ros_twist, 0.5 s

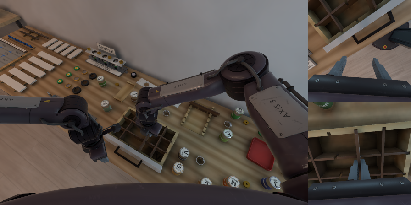R 417 25 61, 1 0 -100, -50 -87 -1, 5. L 309 210 132, 0 0 -100, -92 -38 0, 66. Base. Head 0 55. Camera 129 2 747, 57 0 -82, 0 -100 0

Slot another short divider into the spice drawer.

right_twist: {linear: {x: 0.002, y: 0.002, z: -0.013}, angular: {x: 0.00, y: 0.00, z: 0.00}}
right_gripper: {position: 0.000}
left_twist: {linear: {x: -0.001, y: 0.000, z: 0.000}, angular: {x: 0.00, y: 0.00, z: 0.00}}
left_gripper: {position: 0.066}
cmd_vel: {linear: {x: 0.000, y: 0.000}, angular: {z: 0.000}}
head: {pan: 0.00, tilt: 0.00}
